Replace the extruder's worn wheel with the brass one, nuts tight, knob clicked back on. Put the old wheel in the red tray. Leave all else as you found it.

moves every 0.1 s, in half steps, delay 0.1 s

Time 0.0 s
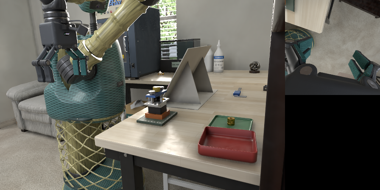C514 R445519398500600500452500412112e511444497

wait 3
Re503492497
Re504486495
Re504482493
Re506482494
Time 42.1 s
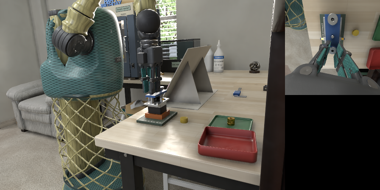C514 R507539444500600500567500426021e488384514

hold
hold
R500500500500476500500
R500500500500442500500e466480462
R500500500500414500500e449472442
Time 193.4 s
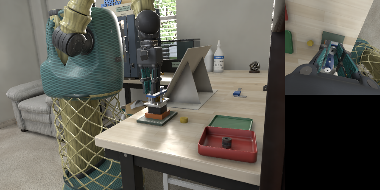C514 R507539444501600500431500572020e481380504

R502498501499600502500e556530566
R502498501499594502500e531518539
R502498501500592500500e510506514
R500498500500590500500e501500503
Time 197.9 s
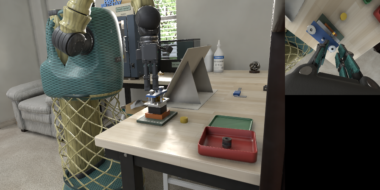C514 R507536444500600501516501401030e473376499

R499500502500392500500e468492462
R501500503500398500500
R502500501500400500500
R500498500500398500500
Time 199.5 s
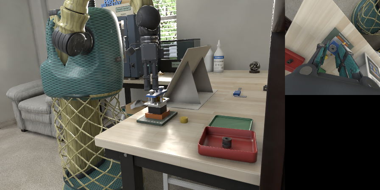C514 R507535444500600500490500599030e468375493

R502502501500400500500
R502504501500400500500
R500510500500402500500
R500518500500406500500
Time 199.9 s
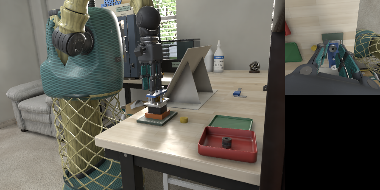C514 R507537444500600500425500566030e468376492

R500518500500432500500
R500508500500468500500
R499500502
hold
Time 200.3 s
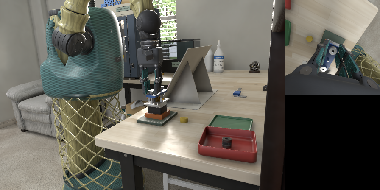C514 R507539444500600500408500539030e469377490

R500500500498500499482
hold
hold
R502498501500502500500
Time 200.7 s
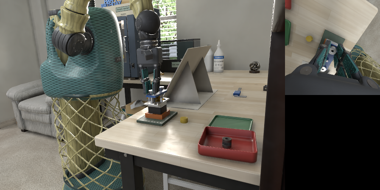C514 R507539444500600500408500539021e470377491

hold
R502498501500522500500e526506529
R502498501500556500500e549512556
R502498501500584500500
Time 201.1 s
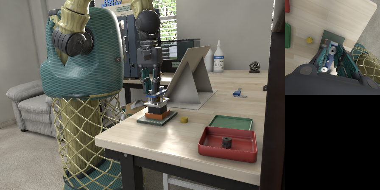C514 R507539444500600500417500556020e475378496

R502498501500602500500
R502498501500608500500
R502498501497600501500e551526563
R502498501497592501500e536520545
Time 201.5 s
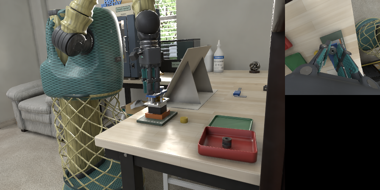C514 R507539444500600500479500598020e486383510

R502498501500590500500e519512525
R502498501500590500500e504502506
R502498501498588499500e495496496
R502498501498590499500e495498496
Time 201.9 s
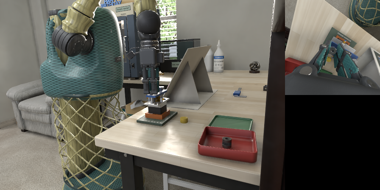C514 R507539444499600500552500585020e488384512

R502498501501590498500e499500502
R502498501501588498500e501502503
R502498501498588499500e499500502
R502498501498590499500e496498499
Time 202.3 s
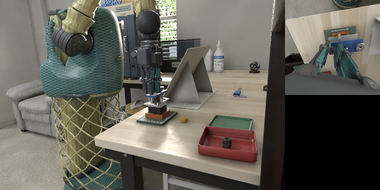C514 R507539444500600500591500542020e489384513

R502498501500590500500e494496494
R502498501500588500500e496498494
R502498501500588500500e498500499
R502498501500588500500e499500502
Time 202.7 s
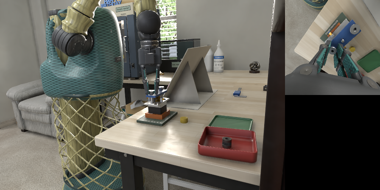C514 R507539444499600500597501476020e488384512

R500498500500588500500e501502503
R500498500500590500500e503502503
R500498500498588499500e503500503
R500498500498588499500e495496496
